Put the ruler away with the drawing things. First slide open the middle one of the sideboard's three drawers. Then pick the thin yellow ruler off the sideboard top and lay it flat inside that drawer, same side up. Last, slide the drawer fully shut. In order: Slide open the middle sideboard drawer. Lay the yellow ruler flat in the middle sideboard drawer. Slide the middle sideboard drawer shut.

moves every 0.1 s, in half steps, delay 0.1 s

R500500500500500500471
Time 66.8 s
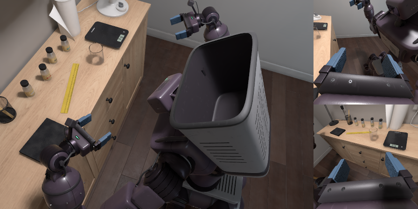C557 R539691482408535482480498598094e622750474 L466697349565517574575501434094e457760269

R498500500500500498500
R492500497501498494500
R485502494502496486500
R475502492503494480500
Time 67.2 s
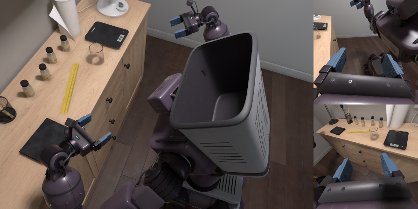C557 R537691482409538481479498598069e623748475 L466697349565517574575501434094e457760269

R465502489504492472500
R458506484505492466500
R450512479507490465500
R444516478507488465500
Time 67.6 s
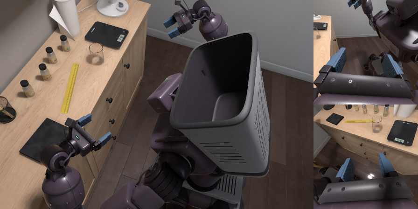C557 R529692479421557478473500596065e623734484 L466697349565517574575501434094e457760269

R436524481505488464500
R428534482505486466500
R421548485504484468500
R419560491502484470500
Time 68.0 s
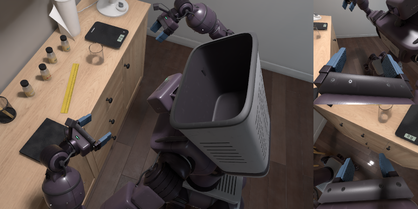C557 R515698475441576473464505593065e614715496 L466697349565517574575501434094e457760269

R422570493498482473500
R430580494495480479500
R440588496492478485500e445456521
R448594497489478488500e451462517
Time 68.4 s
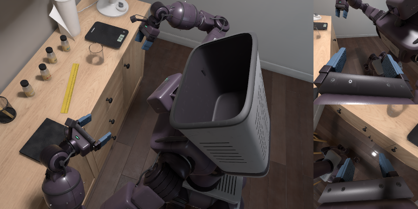C557 R499714473461585464452514587065e600701504 L466697349565517574575501434094e457760269

R460598498487480492500e460472513
R472602498484482498500e466482509
R482608500481486503500e477498507
R490606499481490509500e489502505
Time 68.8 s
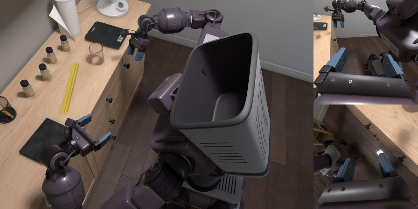C557 R490736472472582451441526577065e590695507 L465697349565517574575500434094e457760269

R504604499480498513500
R512606500482508516500
R518604499483518518500
R525600495486526516500
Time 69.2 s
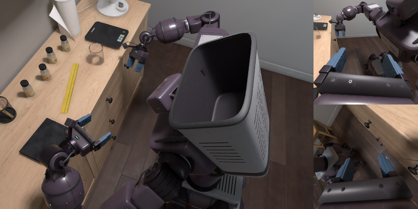C557 R492759472464572440439531573065e589697507 L465697349565517574575501434094e456760269

R525594491488532514500
R522588485488536511500
R519582478489538509500
R514580474489536507500
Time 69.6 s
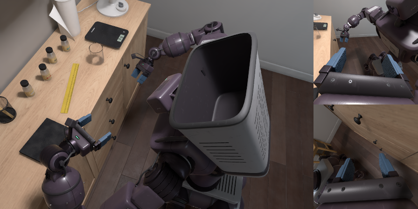C557 R497779470444562445455533583065e598710504 L466697349565517574575501434094e456760269

R506578469489536505500
R499576462489536505500
R492574454490534503500
R485570451490532503500
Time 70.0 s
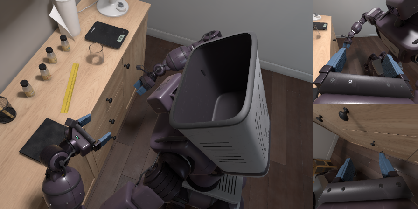C557 R497796462429555457476539589065e601722501 L466697349565517574575501434094e457760269

R478568453492530501500e440546508
R473574448494530499500e442570496
R466582443497528495500
R460584442499526494500
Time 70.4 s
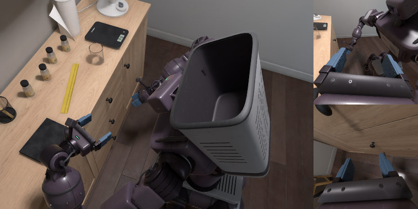C557 R492812451420552471497544590065e590734502 L466697349565517574575501434094e457760269

R455582447503522490500
R452584453510520485500
R449584463513518482500
R449574475513518482500
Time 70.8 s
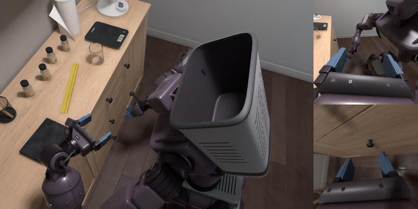C557 R482830440421559487515540590065e574753496 L466697349565517574575501434094e457760269

R453558487510516483500
R466538497508510489500
R480522501505506493500
hold
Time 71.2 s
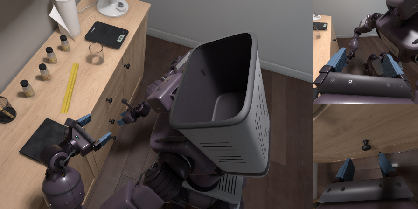C557 R473842438426567499527532591065e561764489 L465697349565517574575501434094e457760269

R498502500 L500500500
hold
R500500500
R498500500
R492506501
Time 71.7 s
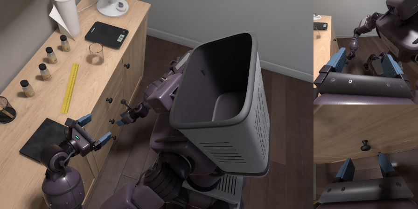C557 R472842438427568500529531591065e559765488 L466697349565517574575501434094e457760269

R484516500
R472528500
R462536499
R458540500
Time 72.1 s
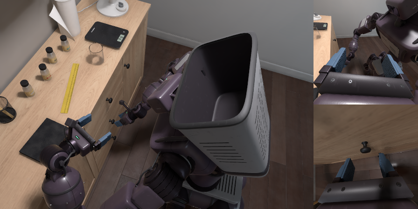C557 R469846437427568500528531591065e557767486 L466697349565517574575501434094e457760269

R464538499
R472526500
R484514500
R494506501
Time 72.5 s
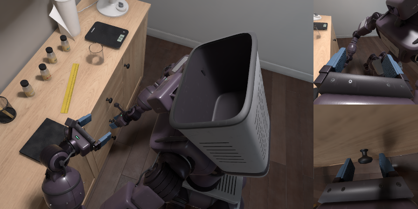C557 R461853438427568500529531591065e551772481 L466697349565517574575501434094e457760269

hold
R500500500
R500500500500500500460
R500500500500500500460
R500500500500500500460
hold
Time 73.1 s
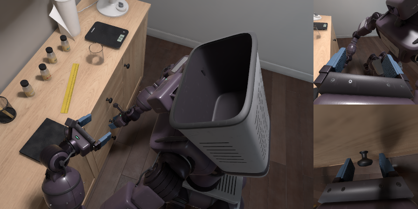C557 R460854438427568500529531591065e550772480 L466697349565517574575501434094e457760269

hold
R500500500500500500460
R500500500500500500462
hold
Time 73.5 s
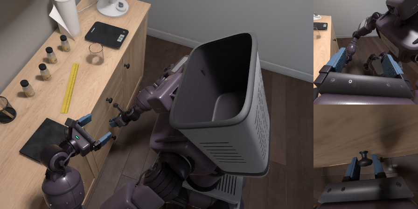C557 R460854438427568500529531591034e550772480 L466697349565517574575501434094e457760269

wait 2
R509500495
R519500493
R540500485
R562500478
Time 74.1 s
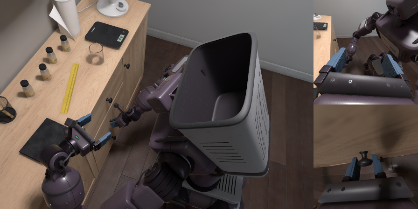C557 R462854437427568500529531591034e551772480 L465697349565517574575501434094e457760269

R583500471
R595498469
R600498465
R597498467
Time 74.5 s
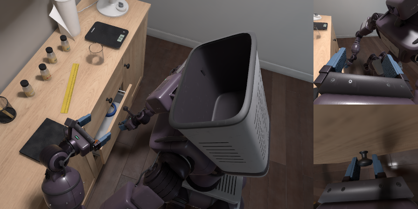C557 R478854432427568500529531591034e563773480 L465697349565517574575500434094e457760269

R585498471
R570498475
R549498483
R532498486e516496500
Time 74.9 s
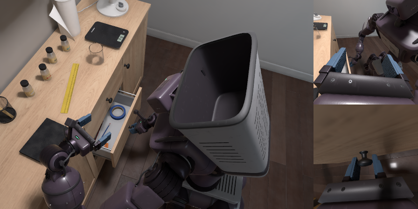C557 R494854427427568500529530591034e575773479 L465697349565517574575501434094e457760269

R519498493
hold
hold
R509500495498500500521
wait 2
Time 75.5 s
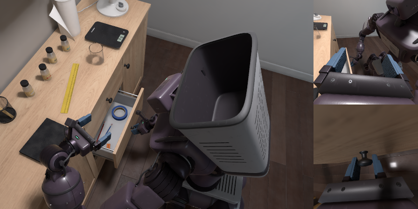C557 R496854427427568500529530591034e577772479 L465697349565517574575501434094e457760269

hold
hold
hold
R500498500
R500490500
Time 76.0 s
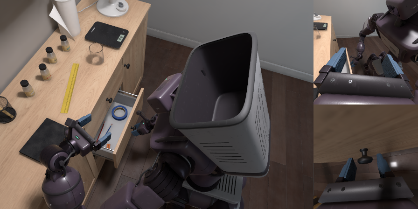C557 R497854426427568500529531591055e578772479 L466697349565517574575501434094e457760269

R500478502
R501458506502500498500
R504438513505500495500
R509420525510498489500
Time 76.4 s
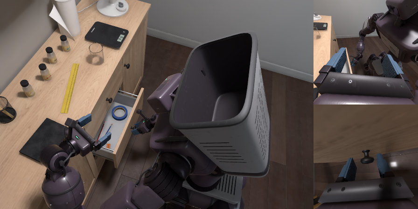C557 R497849426427569500529530591055e578770481 L466697349565517574575501434094e457760269

R513412538514498484500
R514408544519498480500
R514408546519498480500
R512408548517498482500
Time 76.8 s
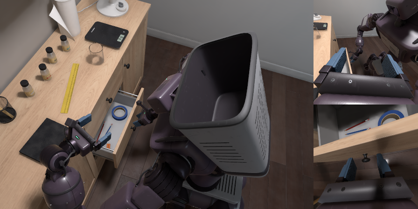C557 R500831433435576506531518593055e575757493 L466697349565517574575501434094e457760269

R507412553517498482500
R485428563515498482500
R462448571508498485500
R443474577504500488500
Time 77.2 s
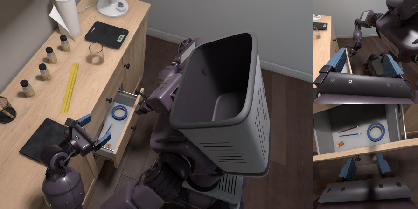C557 R500812445445582515530503595055e569739504 L466697349565517574575501434094e457760269

R435496576501500490500
R443520565499500492500
R457538551497500494500
R477552533497500494500
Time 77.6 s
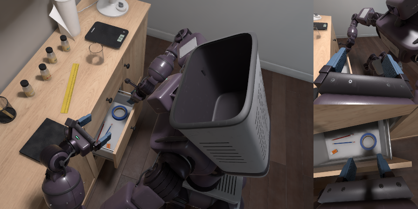C557 R488811460452586516530500595055e562728508 L466697349565517574575501434094e457760269

R491556519
R501546508498500498500
R504530503
R502514502500500498500
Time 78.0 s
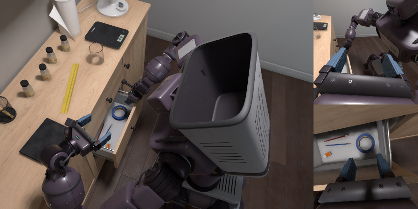C557 R485822465455588514530500595055e560733506 L465697349565517574575501434094e457760269

hold
hold
R500500498
hold
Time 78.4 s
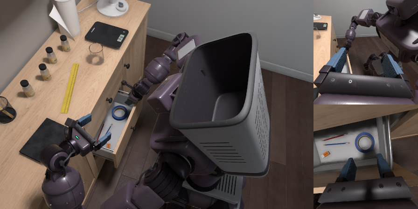C557 R485824465455588514530500595055e560734506 L466697349565517574575501434094e457760269

hold
R506500497
R517500494
R534498491
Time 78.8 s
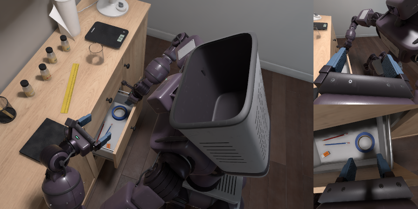C557 R485824465455588514530500595055e560734506 L466697349565517574575501434094e457760269

R548498487
R561500482
R578504475
R582504473
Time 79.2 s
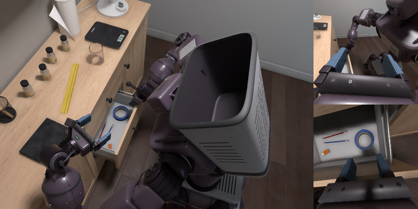C557 R494823463455588515531500595055e565733506 L465697349565517574575500434094e457760269

R580504475
R578504475
R580504475e533490498
R581504473500500500500
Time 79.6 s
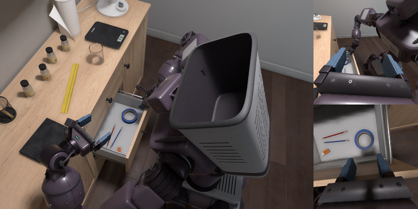C557 R509823458455588514530500595055e573731506 L465697349565517574575500434094e457760269

R578504475
R572504476
R564504479
R547504484
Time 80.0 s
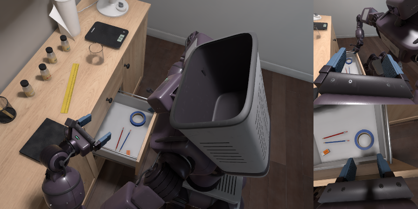C557 R524823453455588515530500595055e580730506 L465697349565517574575500434094e457760269

R532506488
R517506494
hold
hold
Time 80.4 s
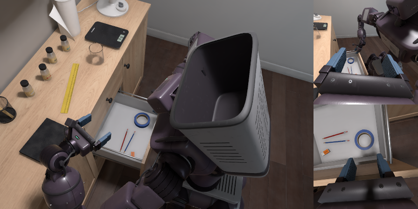C557 R530823451455588514530500595055e583729505 L466697349565517574575501434094e457760269

hold
R496502497
R482500498498498498500
R456494498498492502500
R436488499495486505500
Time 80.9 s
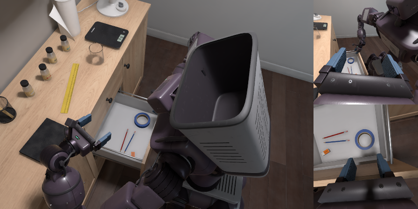C557 R529823451455588514530500595055e582730505 L466697349565517574575501434094e457760269

R434492497491478507500
R436498493487470508500
R441504486484466510500
R442510482484466510500
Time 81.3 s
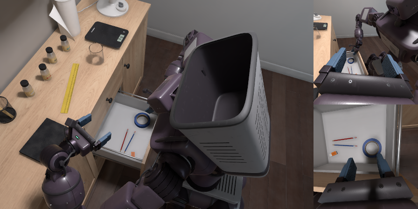C557 R515821450450587501514507599055e576728507 L466697349565517574575501434094e457760269

R447516476485466508500
R451520475485466508500
R457520474485466508500
R461518472485466508500
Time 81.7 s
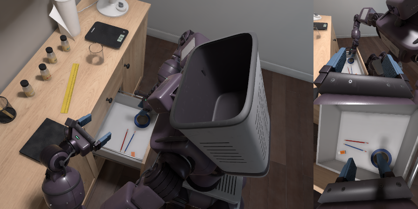C557 R503824445447582478488519598055e569730507 L466697349565517574575501434094e457760269

R465516473487464508500
R469512474487464508500
R473506476487466508500
R479500479489466509500
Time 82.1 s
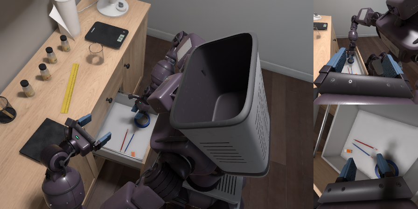C557 R496828439451575456462527589055e559733507 L466697349565517574575501434094e457760269

R484492484491464507500
R488486488493464507500
R490476497495464507500
R496466501495462505500
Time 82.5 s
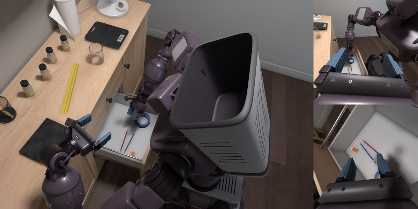C557 R492826435460569439439530574055e547729507 L466697349565517574575501434094e457760269

R497452506495462503500
R501440510497462504500
R506424513500464502500
R508410513502464502500
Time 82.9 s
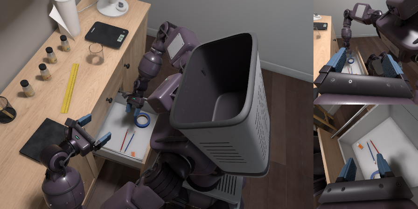C557 R491817436476566429420529553055e537716508 L466697349565517574575501434094e457760269

R507400507504466503500
R506394501506470503500
R503390492505474505500
R498388486505478509500
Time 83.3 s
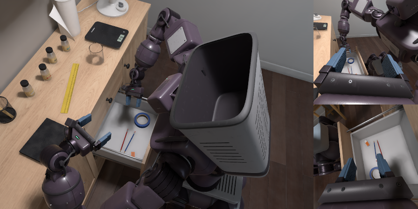C557 R493796438493568427409525532055e535696509 L466697349565517574575501434094e457760269

R491392481507480511500
R483394475507482511500
R475396474508484513500
R467398477508486515500
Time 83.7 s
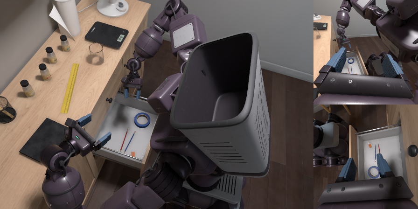C557 R491772434499571430403517519055e542683509 L466697349565517574575501434094e457760269

R454402482508488515500
R443408486508490513500
R432418493509492509500e469470490
R422426497507494507500e452468483
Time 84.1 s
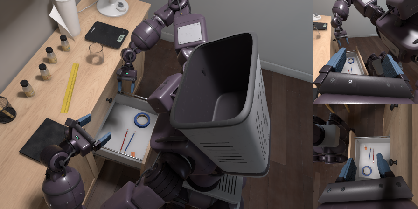C557 R482751430497576435401505511055e544677508 L466697349565517574575501434094e457760269

R411436500506494503500
R405446503504494503500
R398458506504494501500
R396466508504496501500
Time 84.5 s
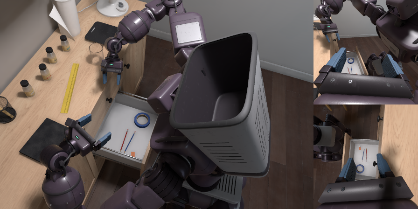C557 R463737430497578438400502507055e533671504 L466697349565517574575501434094e457760269

R392476507504496501500e418488464
R392486509504496501500e417494460
R390492509504496503500e419502458
R391500511506498503500e418510454
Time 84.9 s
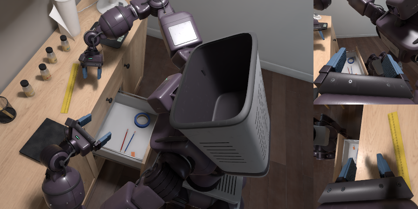C557 R440731432500580440400502503055e515669496 L466697349565517574575501434094e457760269

R399502512506498503500e427512456
R414500508e439514459
R441500506
R463502505502500502500
